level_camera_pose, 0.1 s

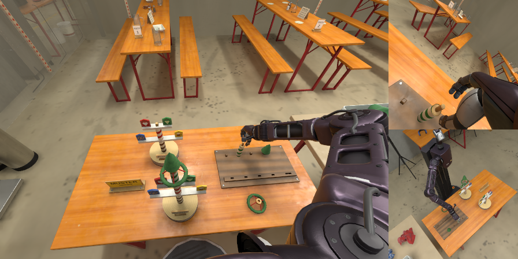R 249 639 469, 0 100 0, -9 0 100, 41, tips 12 12 104, 20 66 105, 5 66 105, -8 34 56, -18 33 50. Base. Head -20 50. Camera 797, 0 77 64, 100 0 0
R562660367500600500491500600041t500500500i500500500m500500500r500500500l500500500 B500500500 E500500

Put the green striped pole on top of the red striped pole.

R562660367500600500492500600041t500501500
